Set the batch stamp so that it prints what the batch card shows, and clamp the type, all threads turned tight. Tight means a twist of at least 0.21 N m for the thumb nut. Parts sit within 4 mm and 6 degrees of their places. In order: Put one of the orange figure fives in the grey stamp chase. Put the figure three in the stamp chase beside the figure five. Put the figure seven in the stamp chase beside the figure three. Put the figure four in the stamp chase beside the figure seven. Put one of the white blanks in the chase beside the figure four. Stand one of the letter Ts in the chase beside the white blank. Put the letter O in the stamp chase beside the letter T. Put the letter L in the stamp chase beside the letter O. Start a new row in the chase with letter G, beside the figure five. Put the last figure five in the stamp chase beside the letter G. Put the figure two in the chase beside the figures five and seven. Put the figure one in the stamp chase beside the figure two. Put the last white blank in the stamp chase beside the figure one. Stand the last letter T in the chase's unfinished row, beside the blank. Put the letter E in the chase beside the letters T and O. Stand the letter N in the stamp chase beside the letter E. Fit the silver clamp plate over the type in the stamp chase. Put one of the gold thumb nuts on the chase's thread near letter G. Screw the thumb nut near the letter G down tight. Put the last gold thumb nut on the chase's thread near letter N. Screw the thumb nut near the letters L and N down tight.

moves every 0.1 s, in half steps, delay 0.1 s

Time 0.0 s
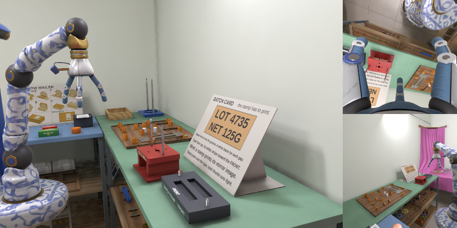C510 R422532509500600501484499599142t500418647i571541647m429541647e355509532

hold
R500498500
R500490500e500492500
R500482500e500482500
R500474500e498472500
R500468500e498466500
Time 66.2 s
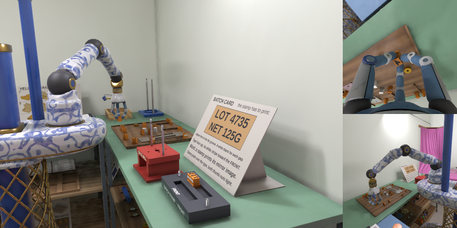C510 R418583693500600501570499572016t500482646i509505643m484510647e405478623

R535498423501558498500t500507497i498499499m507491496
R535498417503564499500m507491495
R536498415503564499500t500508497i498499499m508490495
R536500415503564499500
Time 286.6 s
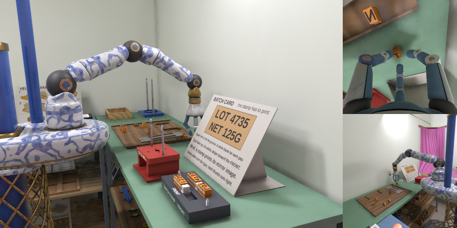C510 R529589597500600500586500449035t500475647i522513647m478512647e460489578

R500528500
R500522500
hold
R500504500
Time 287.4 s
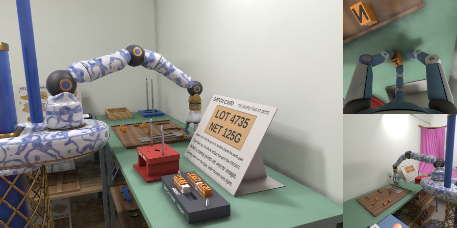C510 R529596597499600500586501449032t500477647i521512647m479512647e461493578

Rt500511500i489494500m511494500
Rt500502499i499499499m503497498
Rt500504496i498499497m506493495
Rt500507494i495497495m510490492
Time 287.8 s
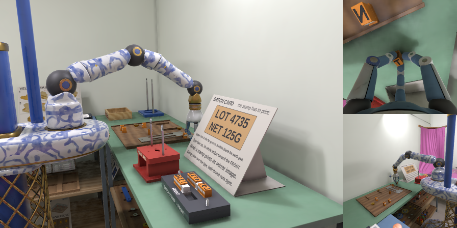C510 R529596597499600500586501449019t500482648i513507646m485512648e461493578

Rt500509495
Rm508491494
Ri498499499m506490495
hold
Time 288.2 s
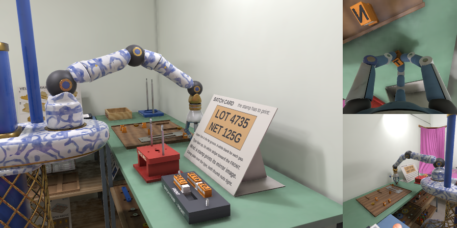C510 R529596597499600500586501449015t500482646i509505643m487511646e461493578

hold
R500480500
R500458500i499499499m506489495
R497442497
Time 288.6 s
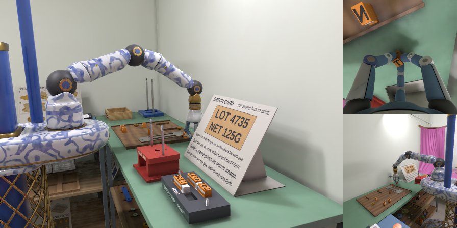C510 R529593597500600500586500449015t500482646i509505643m486511646e460490578

R492436493500502500500
R478428479500508500500m506488495
R461422465500514500500
R457420453500518500500
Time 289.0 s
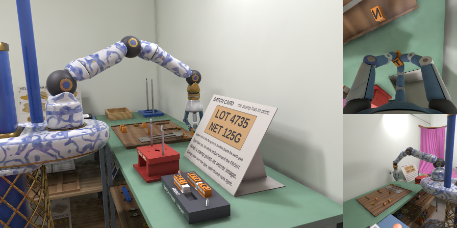C510 R526579594500600501584500445015t500482646i509505642m485511646e454476576

R462422444500520500500
R469424438500522500500
R473424438500524500500
R476426434500524500500
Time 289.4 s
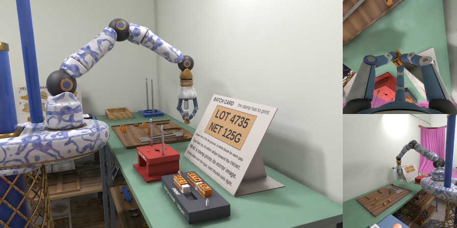C510 R518562582502600502574500433015t500482646i508505642m485510646e444461569

R480428431499524502500
R482436426499526502500i500501500m506488495
R483448420502530501500
R486468413503532499500i499499499e478476471
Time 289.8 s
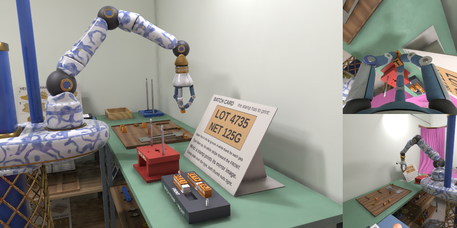C510 R514549569502600502563500422015t500482646i508505642m485510646e439453563

R486486408500532500500
R488498407500532500500
R491504404502534501500
R493504404502534501500
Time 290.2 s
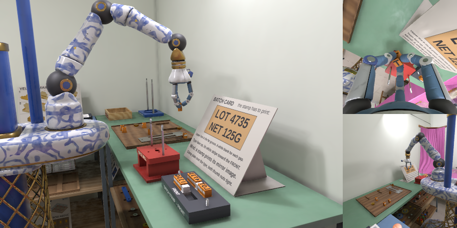C510 R511545547504600504539502408015t500482646i508505642m484510646e436448555

R493504406503534499500
R495504405503532499500
R497504406503532499500
R500506404502534501500
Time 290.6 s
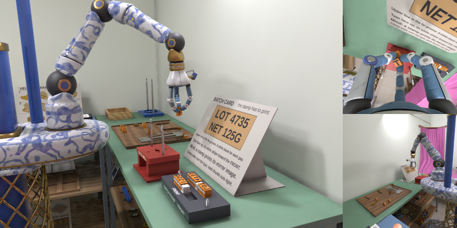C510 R510546526506600505515504401015t500482646i508505642m484510646e438448548

R500504404503534499500
R500504404503532499500
R499506406504532499500
R503514408504532499500
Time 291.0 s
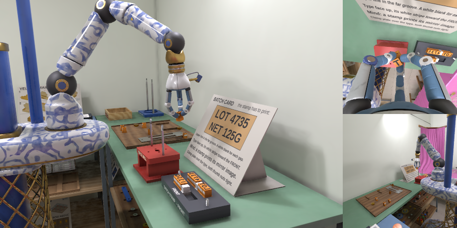C510 R510547508507600506493506400015t500482646i508505642m484510646e443450543

R503524408503532499500
R501536411502532501500
R502546416502530501500
R504550417503528499500
